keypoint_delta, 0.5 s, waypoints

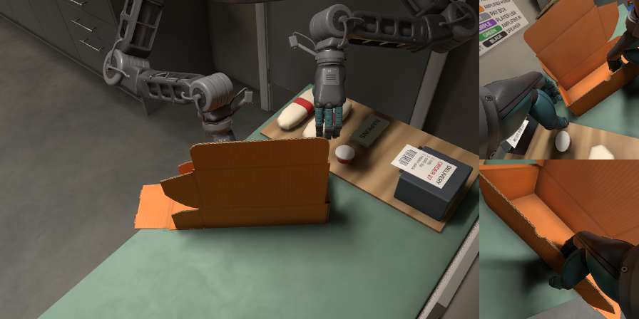R -81 763 645, -6 97 22, 20 23 -95, 42, tips 15 18 125, 21 75 125, 4 75 125, -13 75 121. L 132 655 680, -1 99 -14, 9 14 99, 40, tips 15 -19 124, 21 -74 126, 4 -74 125, -12 -75 122. Base. Camera 1608, -6 74 67, 100 8 0

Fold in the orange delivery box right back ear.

R499428504499498505501500496t500500499i500500500m500500500r500499500 L495501496500501505499500496t500500500i500499500m500500499r500500500 B500500500
